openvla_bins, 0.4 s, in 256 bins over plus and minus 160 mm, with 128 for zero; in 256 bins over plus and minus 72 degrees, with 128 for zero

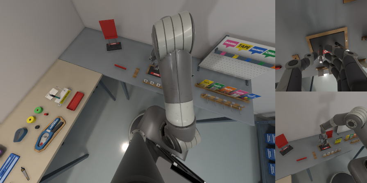R 164 -249 848, 0 37 93, 80 56 -22, 22, tips 0 -23 176, 30 19 177, 0 22 179, -30 18 177. Base. Camera 816, 0 -36 -93

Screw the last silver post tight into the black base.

128 128 128 128 97 49 37 128 128 128 128 128 128 128 127 127 128 129 128 128 128 128
